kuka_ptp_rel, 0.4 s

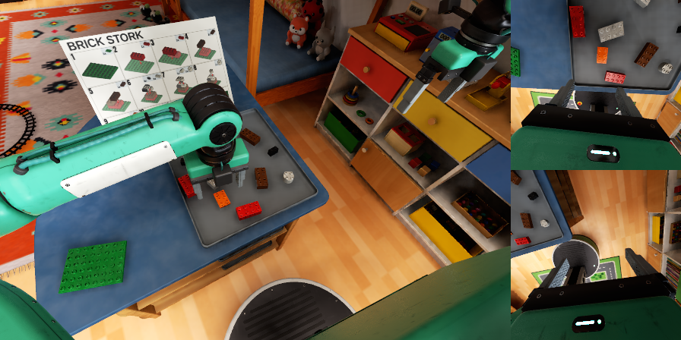R joints 104 68 -74 124 -69 110 -120, 425 -322 306, 0 0 -100, 0 -100 0, 110. L joints 89 40 -83 124 92 -96 84, 455 128 154, 0 0 -100, -1 -100 0, 80. Torso joints 474. Base. Camera 199 184 607, 49 -27 -83, -37 -92 8

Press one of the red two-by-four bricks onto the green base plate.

R: PTP_REL {A1 0.45, A2 1.12, A3 -0.42, A4 0.07, A5 -0.01, A6 0.12, A7 -1.06}
L: PTP_REL {A1 -5.50, A2 -8.09, A3 -5.00, A4 -1.51, A5 -8.37, A6 3.79, A7 6.40}
